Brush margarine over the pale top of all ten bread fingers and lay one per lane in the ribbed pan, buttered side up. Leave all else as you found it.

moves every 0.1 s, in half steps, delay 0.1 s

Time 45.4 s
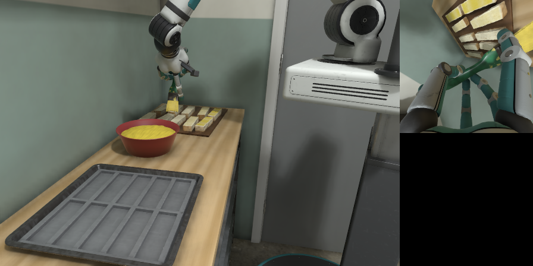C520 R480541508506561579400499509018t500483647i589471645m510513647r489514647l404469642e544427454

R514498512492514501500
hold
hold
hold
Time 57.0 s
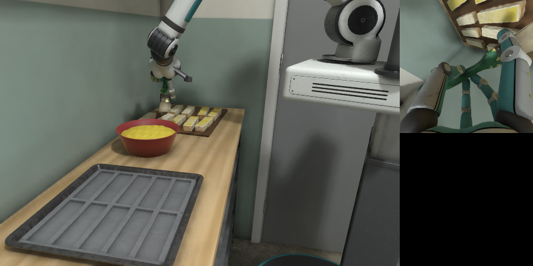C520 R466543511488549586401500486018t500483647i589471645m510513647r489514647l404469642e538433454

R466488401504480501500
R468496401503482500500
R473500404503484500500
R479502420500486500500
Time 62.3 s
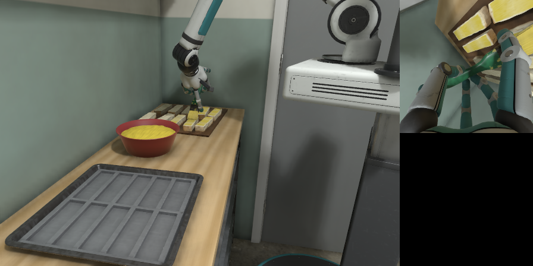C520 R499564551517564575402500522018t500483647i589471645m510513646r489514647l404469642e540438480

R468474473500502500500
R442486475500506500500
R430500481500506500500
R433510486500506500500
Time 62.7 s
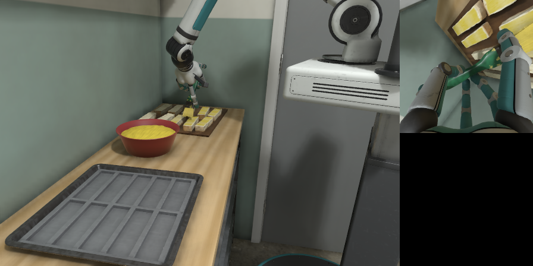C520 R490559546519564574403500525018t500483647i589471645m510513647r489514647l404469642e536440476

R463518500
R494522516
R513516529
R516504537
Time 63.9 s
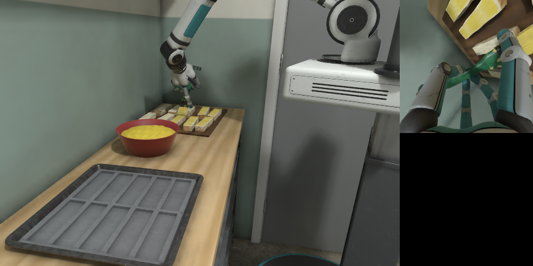C520 R488564565521564574404500527018t500483647i589471645m510513646r489514647l404469642e536446486

R507474516507494498500
R518490557513490497500
R515510560508492499500
R509522539
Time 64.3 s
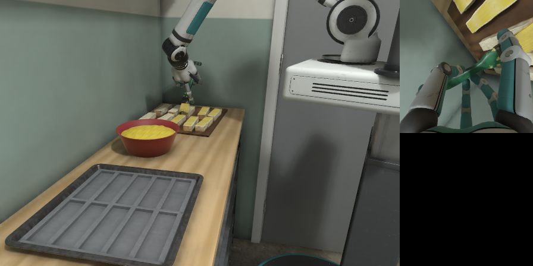C520 R490561572517560578402500522018t500483647i589471645m510513647r489514647l404469642e537446489

R510516532
R513504537
R514498548
R515498554
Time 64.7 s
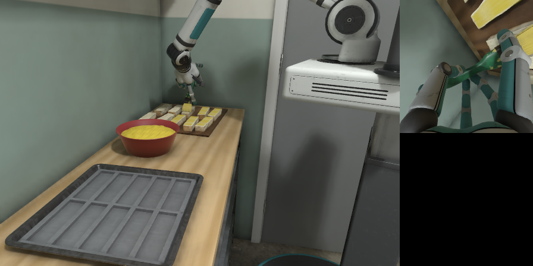C520 R492563579517560578402500521018t500483647i589471645m510513646r489514647l404469642e538449494

R513498556
R515500554
R516500555
R515498554
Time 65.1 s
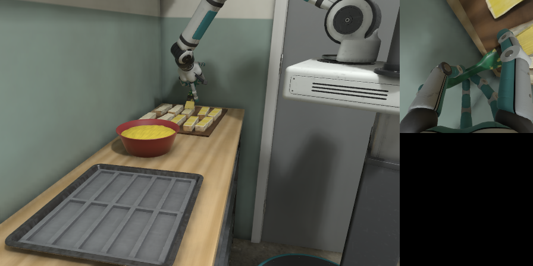C520 R494563593517560578402500521018t500483647i589471645m510513646r489514647l404469642e540453499

R513496550
R512496539
R505482509
R496470476
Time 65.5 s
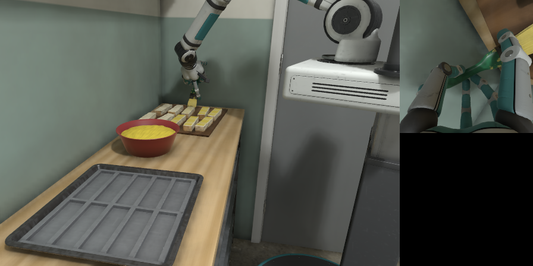C520 R496563601517560578402500521018t500483647i589471645m510513646r489514647l404469642e542454503

R489472444
R483486423
R482494415
R482498415
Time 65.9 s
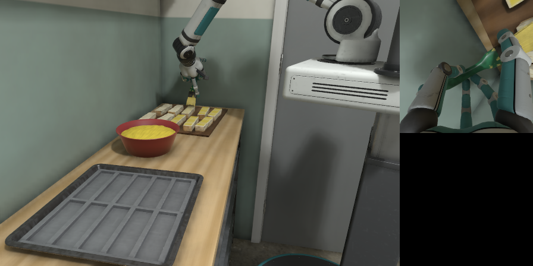C520 R493558586517560578402500521018t500483647i589471645m510513647r489514647l404469642e540448495

R482504415
R483508423
R494518461
R505524507
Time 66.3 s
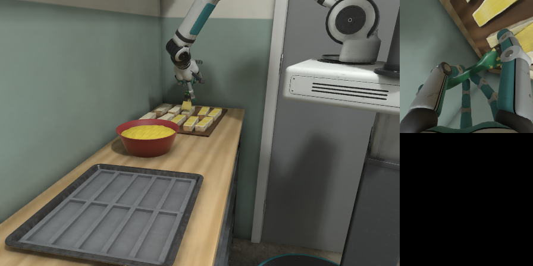C520 R489560571517560579402500521018t500483647i589471645m510513647r489514647l404469642e537446488

R514518546
R515502554
R503480503
R491468448
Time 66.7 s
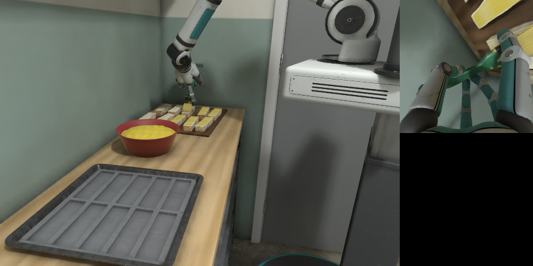C520 R491562579517560578402500522018t500483647i589471645m510513646r489514647l404469642e538448491

R493490455
R503522500
R509526533
R511508546
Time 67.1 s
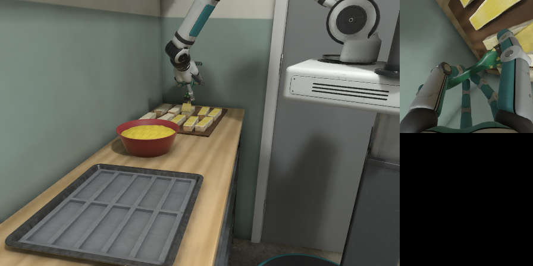C520 R490563573517560578402500521018t500483647i589471645m510513646r489514647l404469642e537448491

R514498548
R516498553
R515498557
R515498560
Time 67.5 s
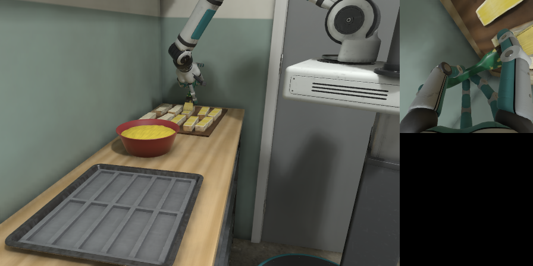C520 R493563585517560578402500521018t500483647i589471645m510513646r489514647l404469642e539451496

R517498558
R516498555
R515498551
R511496540
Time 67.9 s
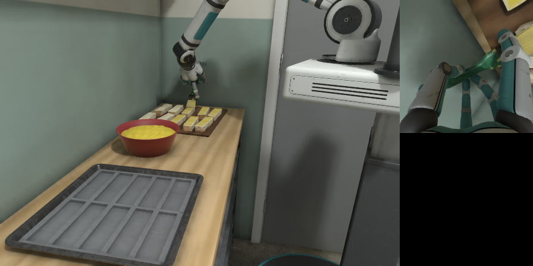C520 R496563598517560578402500522018t500483647i589471645m510513646r489514647l404469642e541454502

R503476505
R498460475
R496468473
R499488489
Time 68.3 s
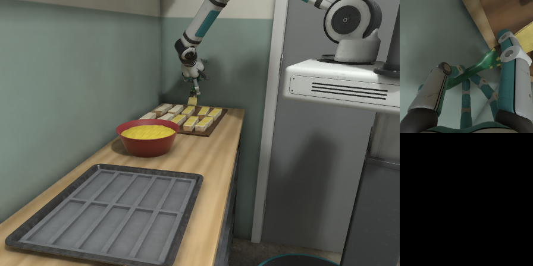C520 R496558597517560578402500521018t500483647i589471645m510513646r489514647l404469642e542450500

hold
hold
R490492463503496500500
R476484425503492500500
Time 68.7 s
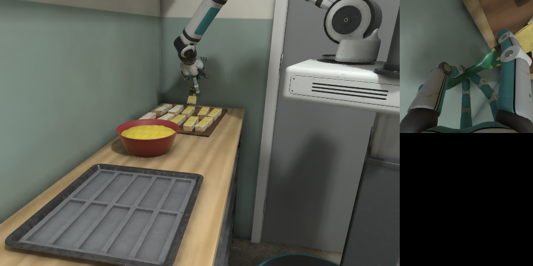C520 R494557594516559579402500520018t500483647i589471645m510513647r489514647l404469642e542449498

R469478403504488501500t499530479r500477489
R467480399506488499500
R467482399506486499500
R467482399503486500500
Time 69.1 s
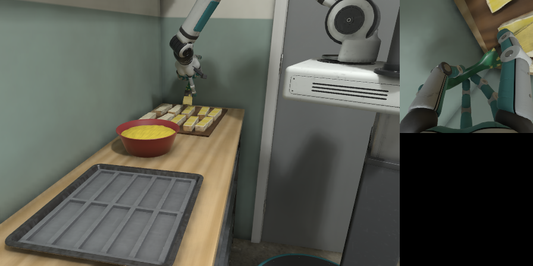C520 R488553575510557582401499512018t500483647i589471645m510513647r489514647l404469642e540441487

R467480399503488500500
R467480399504488501500
R468482401506488499500
R468480401506488499500
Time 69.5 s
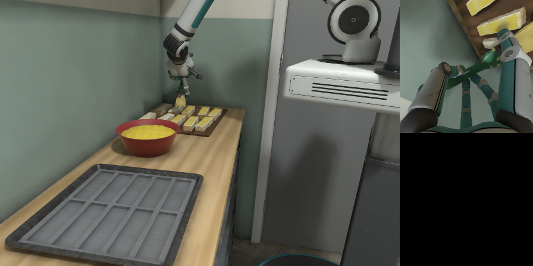C520 R480549553501554584400499502018t500483647i589471645m510513647r489514647l404469642e539436475

R467480399504488501500
R467480399503486500500
R468482401504486498500
R467480402506488499500
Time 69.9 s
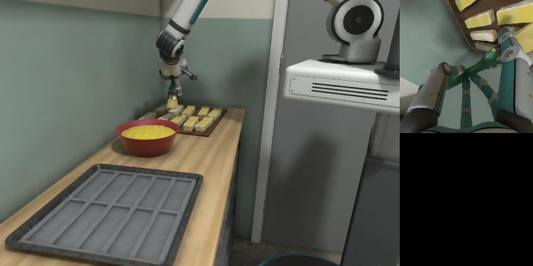C520 R471545528492550586400500491018t500483647i589471645m510513647r489514647l404469642e539433463

R468484401504488501500
R470486399503486500500
R470490399503484500500
R470492399503486500500
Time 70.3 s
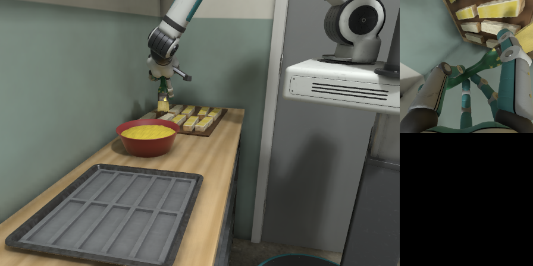C520 R464542506483547586402500480018t500483647i589471645m510513647r489514647l404469642e538433452

R472498399502486501500
R476502401502484501500
R480502418500486500500
R485502440500490500500
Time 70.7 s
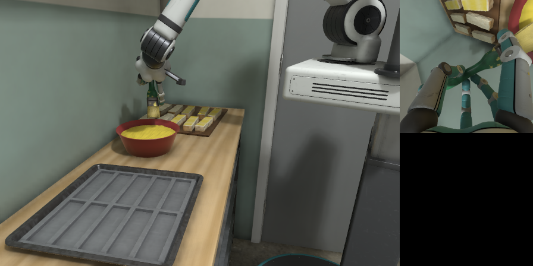C520 R458542485474546585405500470018t500483647i589471645m510513647r489514647l404469642e538434442

R493500468
hold
hold
hold
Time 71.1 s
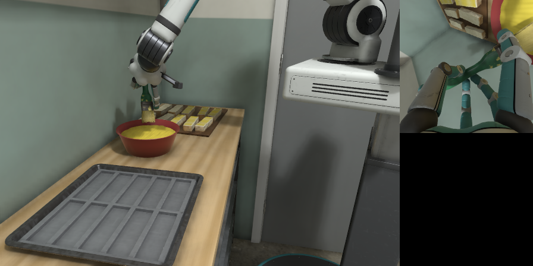C520 R456543481472546584405500468018t500483647i589471645m510513647r489514647l404469642e537434440

R503524500
R503550500
R502552501
R500536503
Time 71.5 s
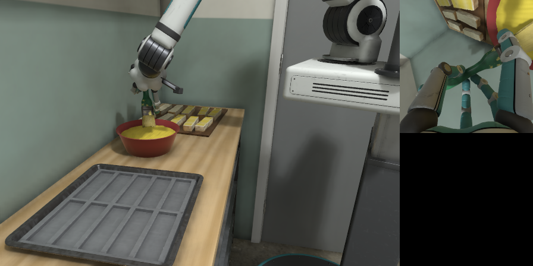C520 R456550481472546584405500468018t500483647i589471645m510513647r489514647l404469642e533440439

R503520503
R503506505
R500502513
R496500523
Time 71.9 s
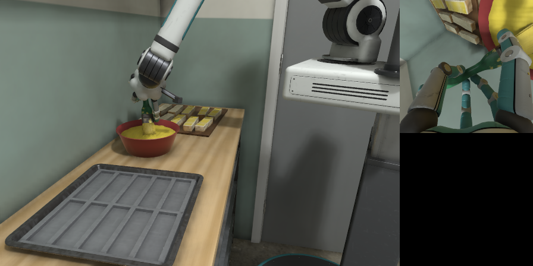C520 R456554482472546584405500468018t500483647i589471645m510513646r489514647l404469642e531441439

R493496530
R493490533
R494476526
R497458519
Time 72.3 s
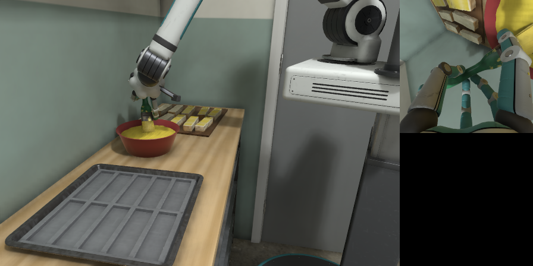C520 R454553488472547584405501468018t500483647i589471645m510513647r489514647l404469642e532441443

R499444520502502501500
R498442530500506500500
R497460550497512500500
R496480567497520500500
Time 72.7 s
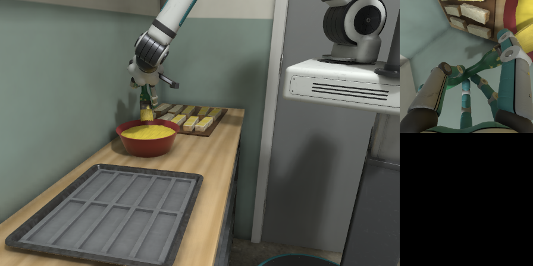C520 R453542495476547585404500473018t500483647i589471645m510513647r489514647l404469642e536436447

R501492564494524501500
R509496549490528499500
R516496531487528500500
R517498520484528500500t499530479m501479490r500476488
